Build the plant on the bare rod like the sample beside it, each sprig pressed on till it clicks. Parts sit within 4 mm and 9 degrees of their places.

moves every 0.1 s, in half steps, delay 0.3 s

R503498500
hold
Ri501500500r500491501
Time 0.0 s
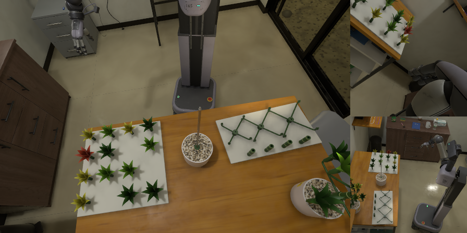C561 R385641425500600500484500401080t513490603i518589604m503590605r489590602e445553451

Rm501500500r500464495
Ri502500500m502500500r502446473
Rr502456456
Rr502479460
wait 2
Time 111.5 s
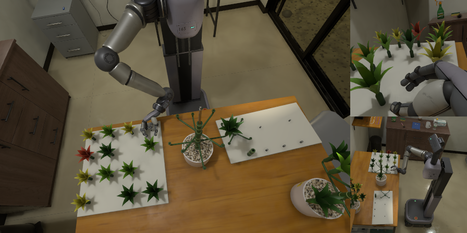C561 R458692326509550414401500489028t513519605i520560606m506560605r492534555e428619376

hold
R500498500
R501502492500502500500
R502510473
R505518458e518516494
R508520448
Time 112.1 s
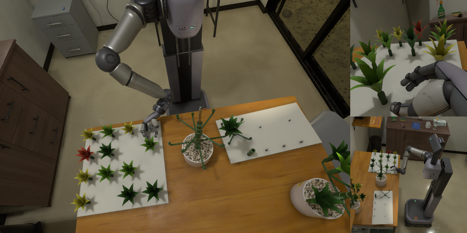C561 R458692326509550414401500490028t513519605i520560606m506560605r492534555e429619376

R507518454
R506512462
R504508476
hold
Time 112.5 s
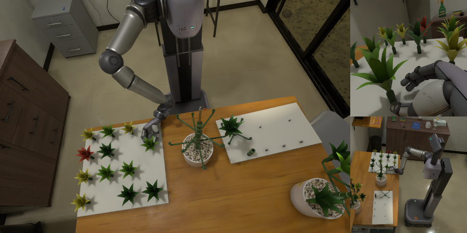C561 R458695319508550414400500490028t513519605i520560606m506560605r492534555e431621375

hold
hold
R501498502t500506500i500493499m500495500
hold
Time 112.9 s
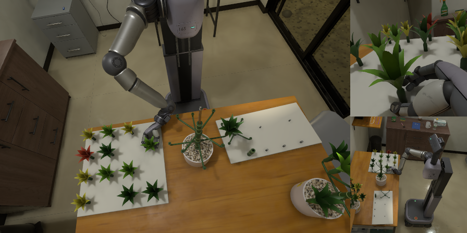C561 R459697314508550414400500490028t513519605i520560606m506560605r492534555e434622374

Ri500494500
Rt500505500i500496500m500495500
Rt500504500i500496500m500495500
Rt500504500i500495500m500495500
Rt500505500i500495500m500495500
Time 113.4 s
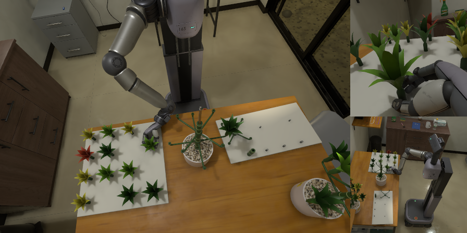C561 R459697314508550414400500490016t513525605i520553605m506555605r492534555e434622374

Rt499500500i500499500m500495500
Rm500495500
Rt500505498i500496499m499499499
Rt501511497i499494498m499498498r500500498
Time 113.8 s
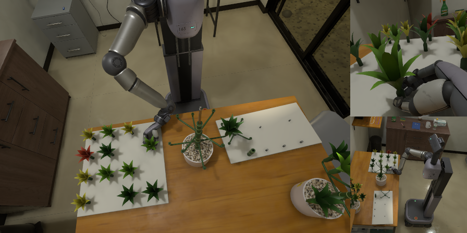C561 R459696314508550414400500490009t513527605i520549606m506550606r492534555e434622374

Rt501512497m499498498
R503492500m500497498r500500498
R501480502m500496498r500500498
R501466502i499494498r500500498
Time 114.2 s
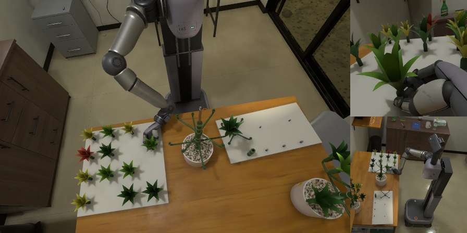C561 R459696314508550414400500490007t512529604i520549606m505549605r492534554e434622374

R501456502r500500498
R501460502r500500498
Rr500500498
Ri499494498r500500498
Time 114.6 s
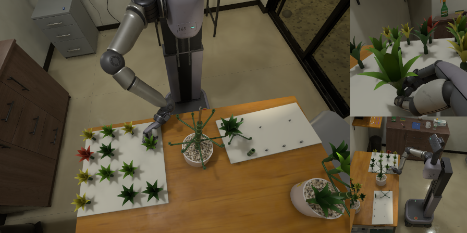C561 R459692314509550414400500490007t512529605i520549605m505549605r492534552e432619374

Rt502510497r500501498
hold
hold
Rr500501498
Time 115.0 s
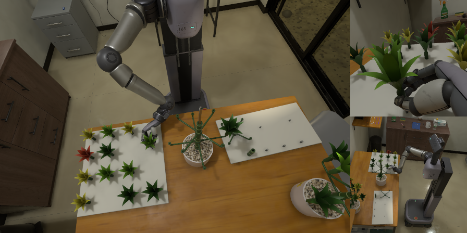C561 R459689314508550414400500490006t512529605i520548605m505549605r492535549e431617374

R503498500
Re484516512
Re475532523
Re466542532
Re472544532
Re475544533
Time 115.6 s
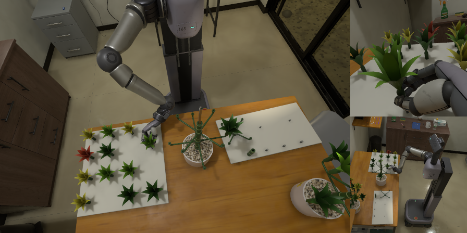C561 R459689314509550414400500490006t513530604i520548605m505549605r492536547e429620375

Re479542532
hold
hold
hold
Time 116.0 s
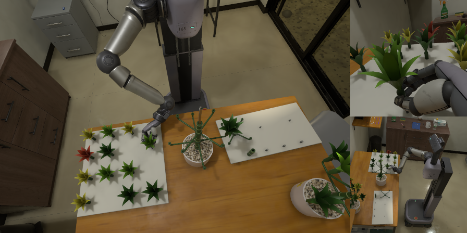C561 R459689314508550414400500490006t513530604i520548605m505549605r492536547e425627381

hold
R503482498500496500500
R507460492500490500500e481482508
R511430481500482500500e469468512
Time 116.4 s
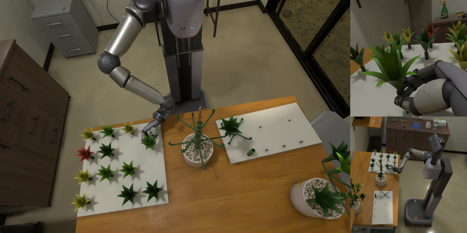C561 R459689314508550414400500490006t513530604i520548605m505549605r492536547e424629382

R515408473499476498500
R520392464499468498500
R523384459502464499500
R528384455502460499500
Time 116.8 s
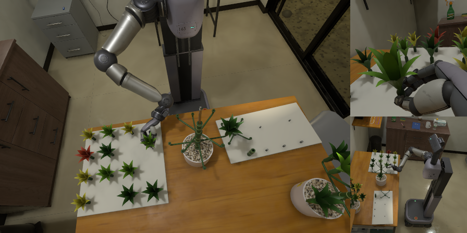C561 R460679311516550415402500481006t513530604i520548605m505549605r492536547e420624384

R530386454502458499500
R534394453499456498500
R536400452499454498500t502509497i498493498
R539410452502454499500
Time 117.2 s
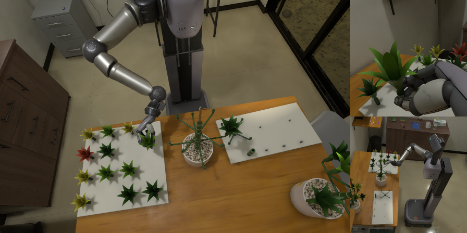C561 R465662305533551420407501463006t513530604i520548605m505549605r492536547e415616386

R540414453502456499500e495474504
R541418455502456499500e502474496
R542420457502456499500
R545422460502454499500
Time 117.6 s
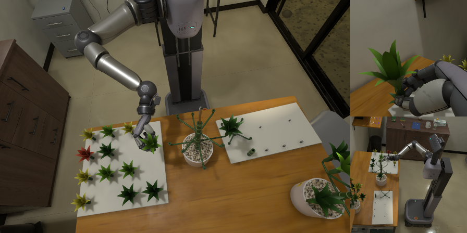C561 R472643295556551435423503436006t513530604i519548606m505549605r492536547e412607388

R548424464502454499500
R551430470500454500500
R555436477500456500500
R564446485500456500500
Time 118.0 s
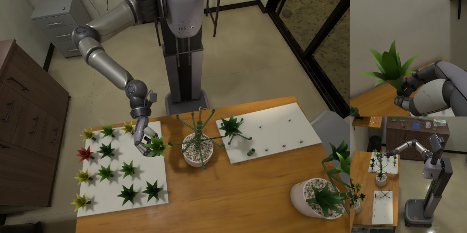C561 R479632289570551450440504420006t513530604i519548606m505549605r492536547e413603386

R576458493502456499500e544474468
R591474502502456499500e544498468
R603490511502456499500
R606506518501458502500
